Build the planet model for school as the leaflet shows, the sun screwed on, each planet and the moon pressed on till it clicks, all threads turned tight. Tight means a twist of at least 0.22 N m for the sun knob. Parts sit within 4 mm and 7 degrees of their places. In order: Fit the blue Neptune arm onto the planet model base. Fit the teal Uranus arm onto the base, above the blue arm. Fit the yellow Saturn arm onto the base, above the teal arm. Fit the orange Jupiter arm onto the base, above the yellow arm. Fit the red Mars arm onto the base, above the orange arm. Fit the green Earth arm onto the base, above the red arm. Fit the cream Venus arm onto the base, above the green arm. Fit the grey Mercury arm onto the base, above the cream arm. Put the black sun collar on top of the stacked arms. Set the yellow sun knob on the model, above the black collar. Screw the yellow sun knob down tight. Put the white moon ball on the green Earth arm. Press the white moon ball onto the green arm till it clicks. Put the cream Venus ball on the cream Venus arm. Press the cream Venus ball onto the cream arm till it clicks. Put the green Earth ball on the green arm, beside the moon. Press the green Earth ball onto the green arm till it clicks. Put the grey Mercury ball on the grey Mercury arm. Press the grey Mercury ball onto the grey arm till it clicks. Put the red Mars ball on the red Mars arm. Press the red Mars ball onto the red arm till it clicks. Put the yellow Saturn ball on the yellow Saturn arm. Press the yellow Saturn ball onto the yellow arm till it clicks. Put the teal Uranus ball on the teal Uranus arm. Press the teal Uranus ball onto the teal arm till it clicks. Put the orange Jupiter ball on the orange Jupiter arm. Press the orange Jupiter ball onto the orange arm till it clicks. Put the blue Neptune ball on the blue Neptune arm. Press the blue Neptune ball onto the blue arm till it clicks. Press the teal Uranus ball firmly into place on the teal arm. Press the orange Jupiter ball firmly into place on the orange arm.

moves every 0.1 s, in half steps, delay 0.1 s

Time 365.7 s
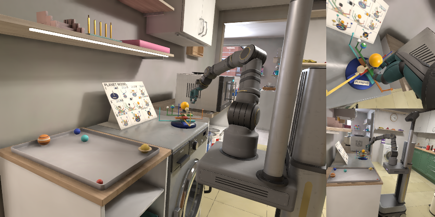C510 R549544560489599495458500591005t513526604i513551606m506537554e594480469

R509526566500548500500
R510532561502544499500
R507530544502532499500
R505526526502520499500
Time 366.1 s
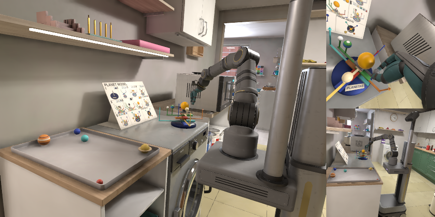C510 R551548570488599497481501598006t514526605i513551606m506537554e589482475

R501518512
hold
hold
hold
